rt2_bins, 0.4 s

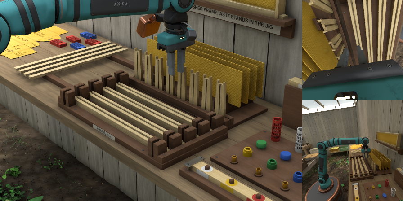R 725 -326 980, 0 0 -100, -96 29 0, 26. Base. Camera -499 -1037 1550, 76 50 -43, 54 -84 -2

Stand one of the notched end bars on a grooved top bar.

0 137 50 136 128 128 128 196 128 128 128
